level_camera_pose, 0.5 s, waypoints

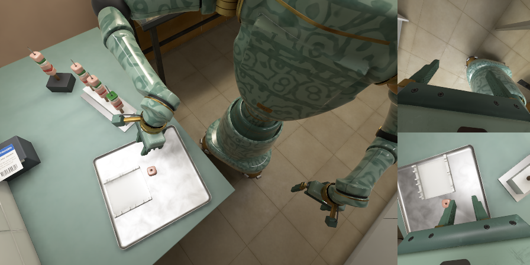R -153 565 203, -39 90 -18, -43 -1 90, 38. L 458 740 62, 0 100 0, -84 0 54, 110. Base. Camera 1413, 4 91 41, 100 -5 0
R462641301461590482457499590038 L615685266500600500416500554110 B500500500

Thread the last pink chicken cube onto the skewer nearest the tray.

R467652285459590487471500596038
